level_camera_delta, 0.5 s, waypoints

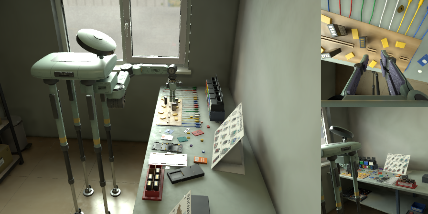R 92 901 1912, 0 100 -1, 17 -1 -98, 32. Base. Camera 1809, 0 46 89, 100 0 0

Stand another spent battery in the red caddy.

R506523540501499500500 B500500500
